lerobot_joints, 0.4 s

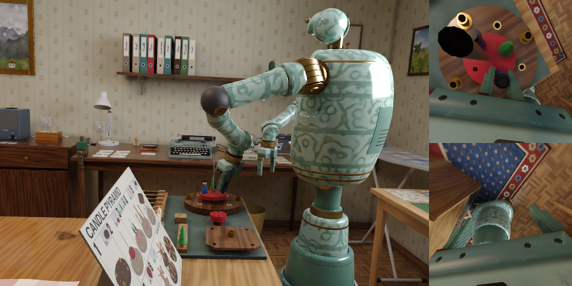R joints 75 36 -114 100 -132 70 -126, 370 -173 85, 0 1 -100, 0 -100 -1, 110. L joints 68 55 -116 122 47 -70 108, 328 243 93, 33 -1 -94, -5 -100 0, 22. Torso joints 455. Base. Camera -485 1351 483, 61 -78 -15, -78 -62 5
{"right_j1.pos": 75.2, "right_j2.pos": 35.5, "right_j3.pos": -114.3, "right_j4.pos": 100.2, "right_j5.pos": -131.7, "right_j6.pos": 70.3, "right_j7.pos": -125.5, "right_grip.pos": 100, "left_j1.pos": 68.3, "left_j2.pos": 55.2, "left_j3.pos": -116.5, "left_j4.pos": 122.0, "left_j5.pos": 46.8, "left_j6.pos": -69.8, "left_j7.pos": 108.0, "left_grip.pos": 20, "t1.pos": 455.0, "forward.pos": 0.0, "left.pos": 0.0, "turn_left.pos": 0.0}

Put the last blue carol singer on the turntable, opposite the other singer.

{"right_j1.pos": 75.2, "right_j2.pos": 35.5, "right_j3.pos": -114.3, "right_j4.pos": 100.2, "right_j5.pos": -131.7, "right_j6.pos": 70.3, "right_j7.pos": -125.5, "right_grip.pos": 100, "left_j1.pos": 67.2, "left_j2.pos": 54.7, "left_j3.pos": -116.5, "left_j4.pos": 120.7, "left_j5.pos": 45.6, "left_j6.pos": -68.9, "left_j7.pos": 108.0, "left_grip.pos": 0, "t1.pos": 455.0, "forward.pos": 0.0, "left.pos": 0.0, "turn_left.pos": 0.0}
